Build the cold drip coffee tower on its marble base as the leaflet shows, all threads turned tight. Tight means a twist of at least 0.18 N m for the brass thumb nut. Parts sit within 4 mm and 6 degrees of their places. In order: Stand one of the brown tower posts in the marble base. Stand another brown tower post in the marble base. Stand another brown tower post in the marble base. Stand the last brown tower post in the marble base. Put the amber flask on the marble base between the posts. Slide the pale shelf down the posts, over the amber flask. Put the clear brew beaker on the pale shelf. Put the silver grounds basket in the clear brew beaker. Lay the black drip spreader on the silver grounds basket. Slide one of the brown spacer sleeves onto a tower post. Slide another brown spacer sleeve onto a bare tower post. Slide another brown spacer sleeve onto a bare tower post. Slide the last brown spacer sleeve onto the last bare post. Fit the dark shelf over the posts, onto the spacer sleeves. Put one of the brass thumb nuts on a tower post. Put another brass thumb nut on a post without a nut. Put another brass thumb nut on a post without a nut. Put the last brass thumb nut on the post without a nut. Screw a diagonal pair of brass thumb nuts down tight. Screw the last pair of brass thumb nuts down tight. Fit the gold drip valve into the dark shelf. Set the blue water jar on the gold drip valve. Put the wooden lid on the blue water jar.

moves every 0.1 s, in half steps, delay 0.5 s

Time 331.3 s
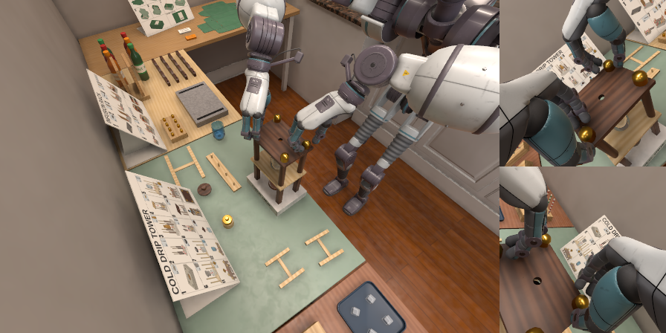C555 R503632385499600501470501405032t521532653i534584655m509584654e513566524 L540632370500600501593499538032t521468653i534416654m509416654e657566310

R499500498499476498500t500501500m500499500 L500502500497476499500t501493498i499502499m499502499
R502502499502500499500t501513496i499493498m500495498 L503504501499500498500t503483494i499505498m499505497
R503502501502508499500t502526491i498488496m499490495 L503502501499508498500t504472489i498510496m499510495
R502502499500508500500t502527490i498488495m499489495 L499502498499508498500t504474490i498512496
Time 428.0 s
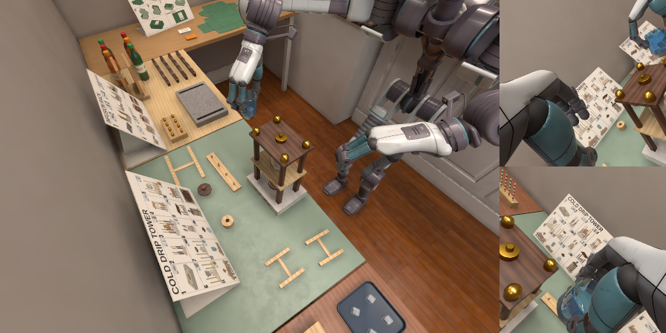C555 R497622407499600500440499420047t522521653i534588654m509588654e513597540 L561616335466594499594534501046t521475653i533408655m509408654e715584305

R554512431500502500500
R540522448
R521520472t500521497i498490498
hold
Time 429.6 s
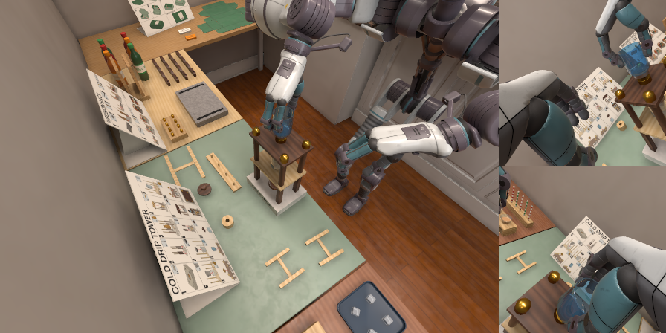C555 R521616377500600501438501422047t521520653i534588654m509588654e509592506 L561616335466594499594534501046t521475653i533408655m509408654e715584305

hold
hold
Rt501511499i499495500m500495499
Rt499500500i500499500m500499500
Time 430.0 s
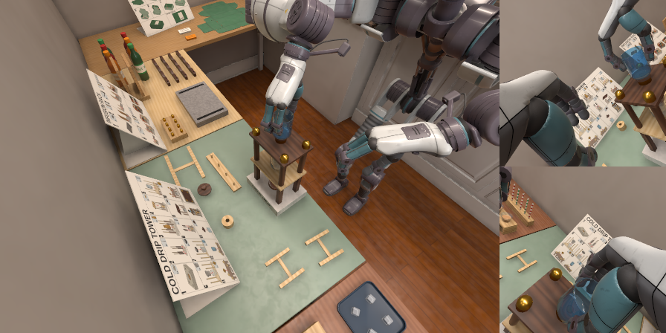C555 R521618378500600501438501422047t521520653i534588654m509588654e509593506 L561616335466594499594534501046t521475653i533408655m509408654e715584305

Rt500499500i500501500m500501500
hold
Rt501500500i500501500m500501500
R500502500t500499500i500501500m500501500
Rt500496500i500506500m500505500
Rt500493500i500512500m500512500
Rt500492500i500513500m500514500
Ri500510500
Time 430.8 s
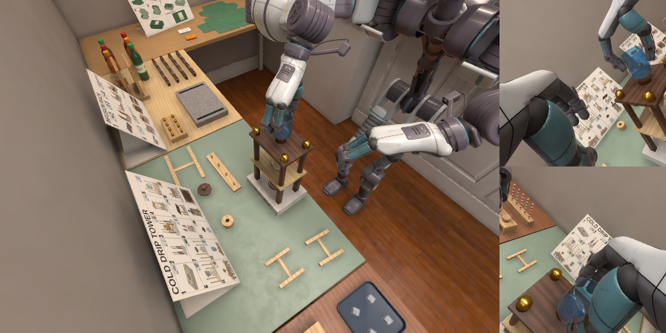C555 R521618378500600501438501422051t521518653i534589655m509590654e509594506 L561616335466594499594534501046t521475653i533408655m509408654e715584305

Rt500498500
Rt500501500
R500480500e500484500
R500444500e501466491
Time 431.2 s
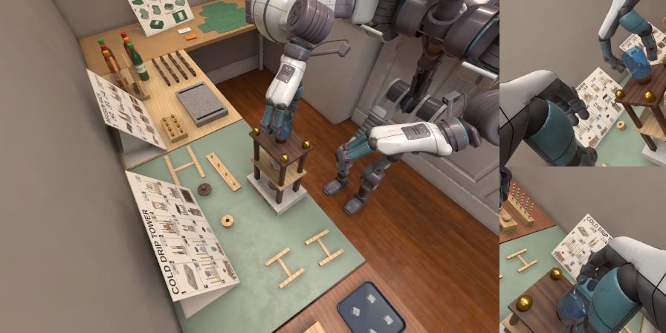C555 R521619378500600501438501422064t521513654i534598655m509598654e509594506 L561616335466594499594534501046t521475653i533408655m509408654e715584305

R490420495t500503500i500497500m500497501e502456487
R475424487500498500500t500506500i500493500m500493501
R450452476502494499500t500509500i500490500m500490500
R424480465500492500500t500511500i500489500m500489500
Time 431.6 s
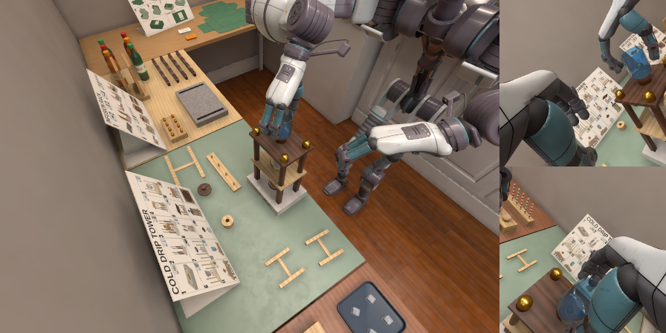C555 R521618378500600501438501422074t521510654i534605655m509605654e509594507 L561616335466594499594534501046t521475653i533408655m509408654e715584305

R409508464500492500500t500510500i500490500m500494500
R407530471498492501500t500509500i500495500m500495500e499518490
R414552481498490501500t500502500i500496500m500496500e498528501
R420574494498492501500t500498500i500499500m500499500e497540511
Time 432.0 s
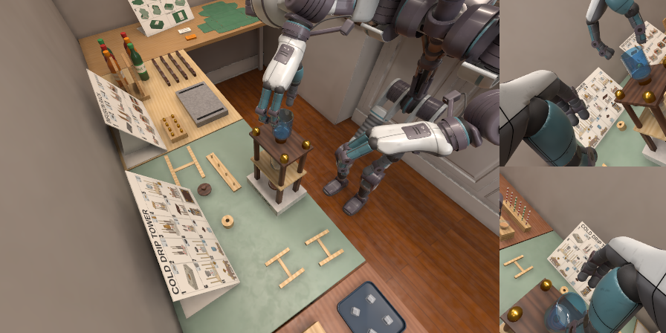C555 R518605376500600501438501421066t521514654i534600655m509600655e509587504 L562616335466594499594534501046t521475653i533408655m509408654e715584305

R428592504498492501500t500504499i499496499m500497499e498552520
R432602511498494501500t500502500i500499500m500498500e499554523
R435606512499494503500t500504500i500498500m500498500e500554525
R437606514499494503500t500501500i500501500e501552523
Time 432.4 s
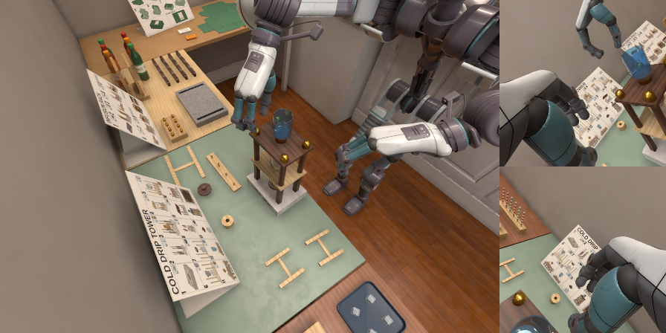C555 R501607369501600502443502418044t522526654i534590655m509591655e509588500 L561616335466594499594534501046t521475653i533408655m509408654e715585305

R439604513498494501500t499500500i500501500e502552518
R439600513498494501500t500499500e504548513
R439602513498494501500e505548509
R439602513498494501500e506548506
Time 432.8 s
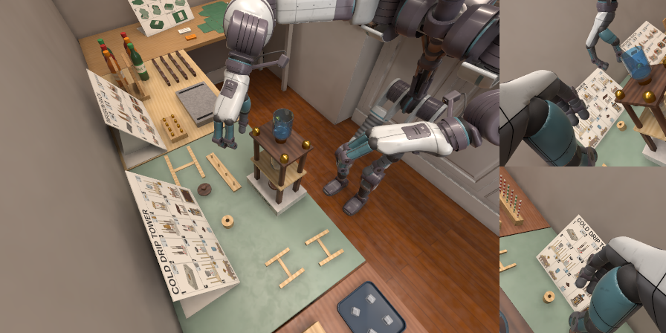C555 R486624370501600501448502415040t522528653i534587654m509588654e509597502 L561616335466594499594534501046t521475653i533408655m509408654e715584305

R439604513498494501500e505546503
R439604513499494503500e505544496
R438602511499494503500e508542491
R438600511
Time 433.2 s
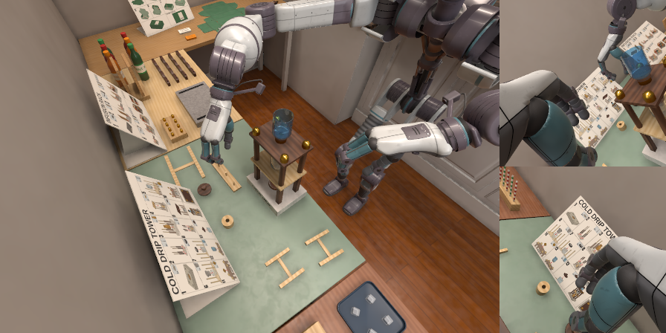C555 R474645372501600501452501413040t521528653i534588655m509588655e509607506 L561616335466594499594534501046t521475653i533408655m509408654e715584305

R439600513500494500500
R439602513500494500500
R451580509
R477546505499498503500
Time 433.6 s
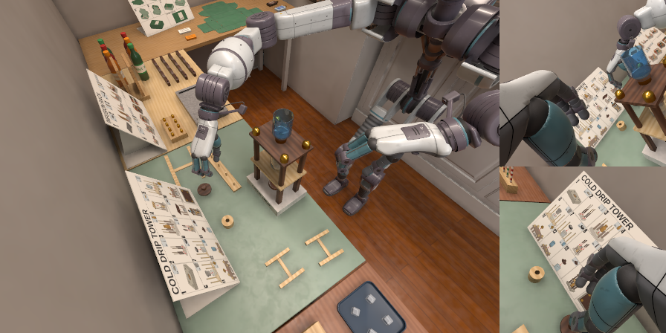C555 R461666374500600500455501410040t521527653i534588655m509588655e510616506 L561616335466594499594534501046t521475653i533408655m509408654e715585305

hold
hold
hold
hold
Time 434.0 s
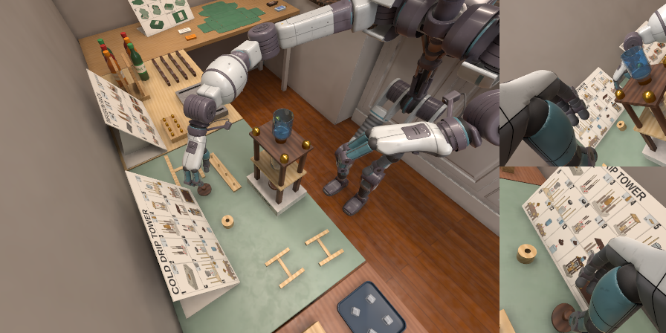C555 R449686377501600500459501409040t521527653i534588655m509588655e512624501 L561616335466594499594534501046t521475653i533408655m509408654e715584305

hold
R497500499
R499500498
hold
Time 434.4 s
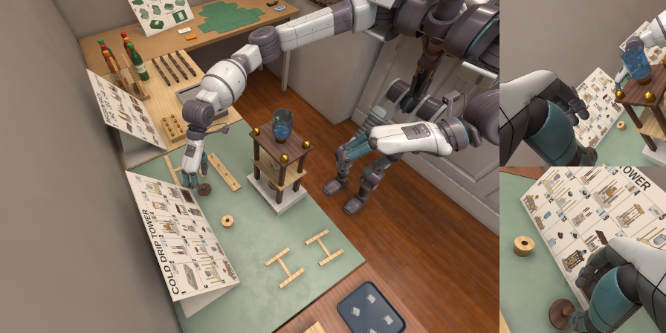C555 R448689377500600500460500408040t521527653i534588655m509588655e513627500 L562616335466594499594534501046t521475653i533408655m509408654e715584305

hold
hold
R498534501e501506496
R498568501
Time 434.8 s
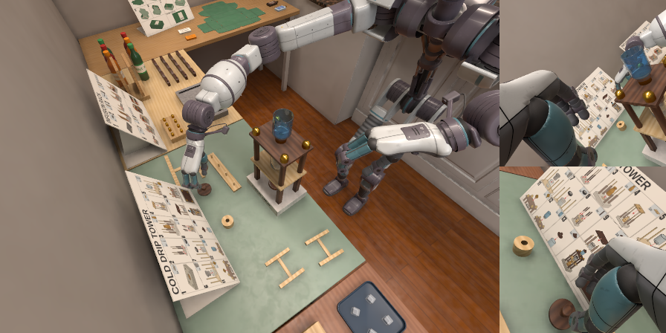C555 R447689377500600500460500408040t521527653i534588655m509588655e513627500 L561616335466594499594534501046t521475653i533408655m509408654e715584305

R499584503
R500568500
R498540501
R502516499
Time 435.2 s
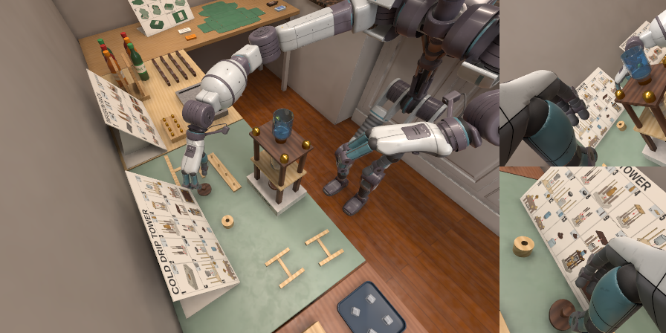C555 R447689377500600500460500408040t521527653i534588655m509588655e513627499 L561616335466594499594534501046t521475653i533408655m509408654e715584305

hold
Rt500502500i500498500m500498500
Rt500506500i500495500m500495500
Rm500495500
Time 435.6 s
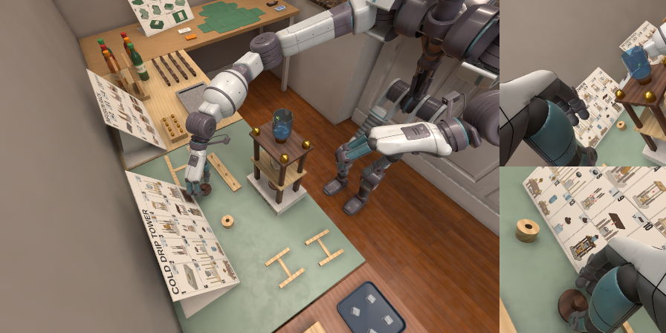C555 R447704377500600500460500408040t521527653i534588655m509588655e515633497 L561616335466594499594534501046t521475653i533408655m509408654e715584305

Rt500505500i500495500m500495500
Rt500504500i500495500m500495500
Rt500504500i500495500m500495500
Rt500504500i500495500m500495500
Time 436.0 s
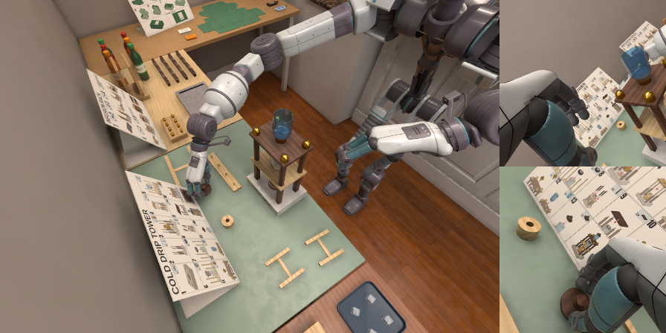C555 R447704377500600500460500408038t522528653i534587655m509587655e515634497 L562616335466594499594534501046t521475653i533408655m509408654e715584305

Rt500505500i500495500m500495500
Rt500505500i500495500m500495500
Rt500505500i500495500m500495500
Rt499505500i500495500m500494500
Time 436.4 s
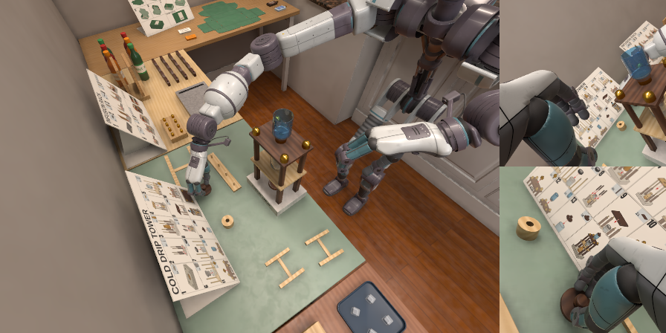C555 R447704377500600500460500409025t522535653i534581655m509580655e515634497 L561616335466594499594534501046t521475653i533408655m509408654e715584305

Rt500504499i499498499m500498499
Rt501511496i499495498m500495497
Rt502519493i498493497m499492495
Rt502520493i498491497m499491496
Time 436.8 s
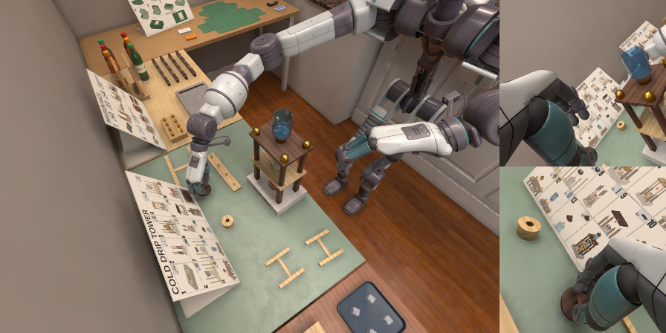C555 R447704377500600500460500409014t522540654i534575655m509574655e515634497 L561616335466594499594534501046t521475653i533408655m509408654e715584305

Ri498490497m499491496
hold
hold
hold
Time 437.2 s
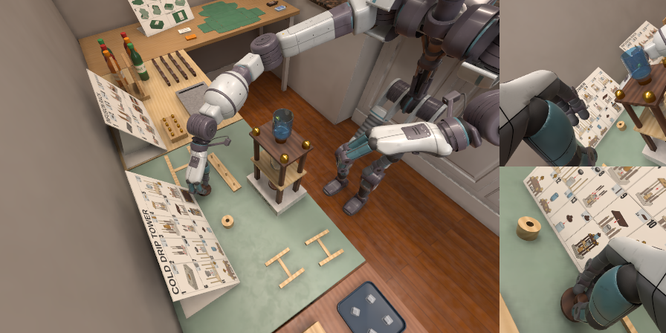C555 R447704377500600500460500409011t522541653i534573655m509573655e515634497 L561616335466594499594534501046t521475653i533408655m509408654e715584305

hold
R501500502
hold
hold
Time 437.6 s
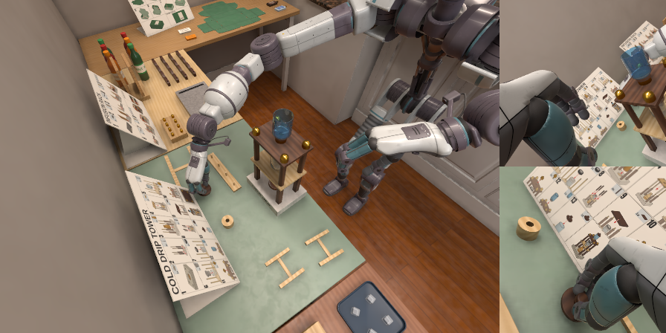C555 R447704377500600500460500408010t522542653i533573655m509572654e515634497 L561616335466594499594534501046t521475653i533408655m509408654e715584305

hold
R508464498
R518428496
R534398494500502500500e485454532
R551400494e485454532
R558400490e486454530
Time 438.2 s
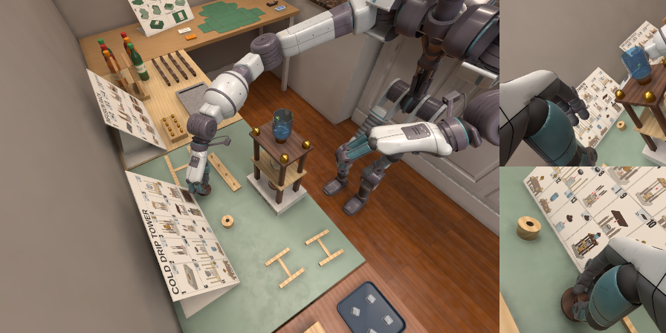C555 R447704377500600500460500409010t522542653i534573655m509572654e515634497 L561616335466594499594534501046t521475653i533408655m509408654e715584305

R558402490e489458524
R557404488500502500500e491460519
R558402490e492460515
R560400490501502497500e492458509
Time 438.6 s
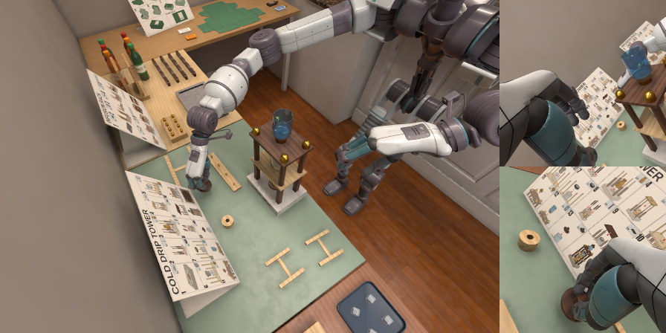C555 R451693377500600500459500409010t522543653i534573655m509572654e513629501 L561616335466594499594534501046t521475653i533408655m509408654e715584305

R558402490e493458504
R559400488499502498500e494458500
R559400488e495458497
R560402490e496460493
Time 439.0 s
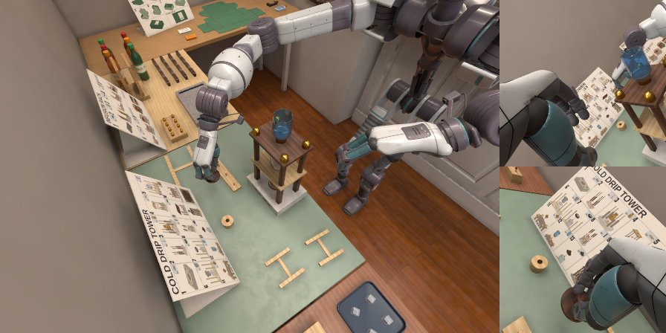C555 R462674375499600500458499409010t522543653i534573655m509572654e511620507 L561616335466594499594534501046t521475653i533408655m509408654e715585305

R558404490e496458487
R558404490501502497500e496454487
R558402490t500518494i498489496e497450484
R560402490502502499500
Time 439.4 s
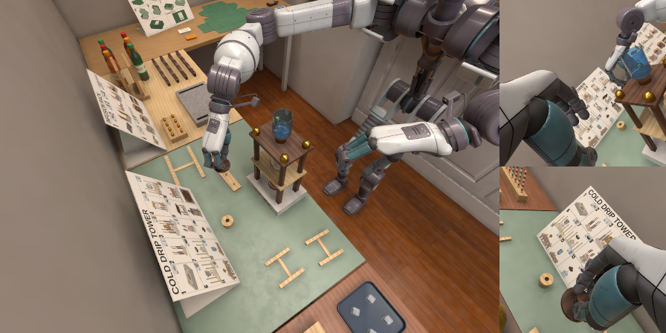C555 R474654373499600500457499410010t522543653i534573655m509572654e510612508 L561616335466594499594534501046t521475653i533408655m509408654e715585305

R558404490
R548422493
R540436494
R534444495500502500500e501466489
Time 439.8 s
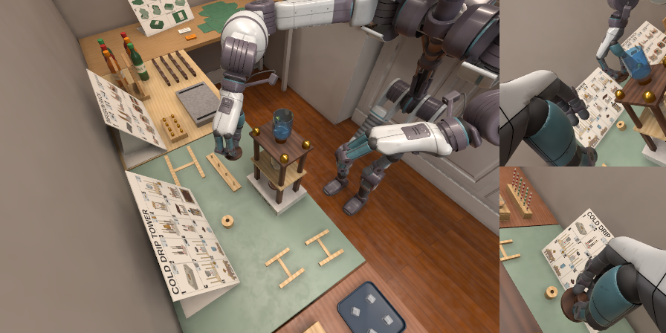C555 R486634371500600499456499410010t522543653i534573655m509572654e509604507 L561616335466594499594534501046t521475653i533408655m509408654e715584305

R535446497
R547440504
R562438510499502498500
R570450524
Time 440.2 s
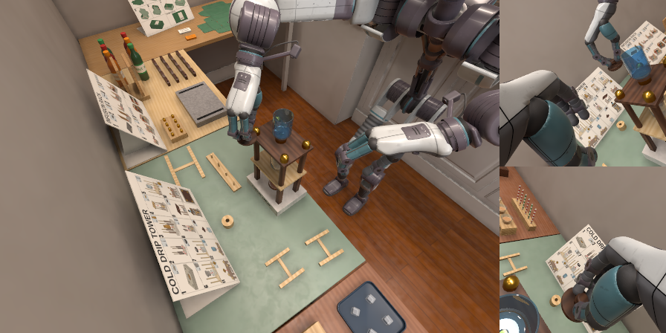C555 R497616370499600500455500411009t521543653i534573655m509572654e509595504 L562616335466594499594534501046t521475653i533408655m509408654e715584305

R570476535502504499500e501478523
R561502540
R549520535
R528522521501502497500
